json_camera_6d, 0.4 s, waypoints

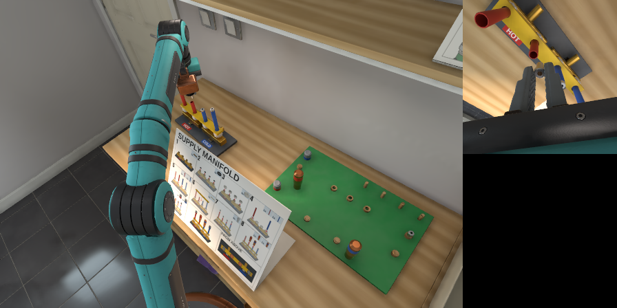R -153 -235 1023, 13 62 78, 97 -25 4, 14. Base. Camera 833, -13 -61 -78
{"arm": {"position": [-0.153, -0.235, 1.023], "rotation": [-0.223, -0.745, 0.628, 0.966, -0.254, 0.042], "gripper": 0.014}, "base": [0.000, 0.000, 0.000]}

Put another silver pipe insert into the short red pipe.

{"arm": {"position": [-0.161, -0.234, 1.033], "rotation": [-0.225, -0.747, 0.626, 0.967, -0.252, 0.046], "gripper": 0.008}, "base": [0.000, 0.000, 0.000]}
